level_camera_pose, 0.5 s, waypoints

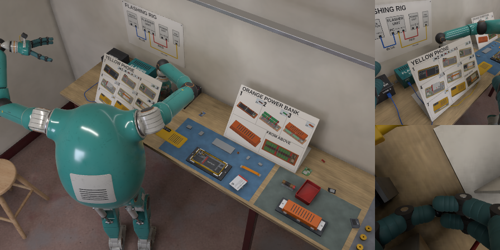R -184 1606 1579, -3 96 -29, -88 -17 -45, 1, tips 0 -11 129, 12 3 128, -12 10 131. L -726 1187 1555, 94 30 19, 19 4 -98, 126, tips 0 75 145, 12 -74 147, -12 -74 147. Base. Camera 1609, -2 75 66, 100 3 0
R454902645497596471412483455001t500500500i500500500m500500500 L319797639594530519519504402126t500500500i500500500m500500500 B500500500

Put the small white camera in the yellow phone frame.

R454900645497596471412483455000t500505498i500499500m500494497
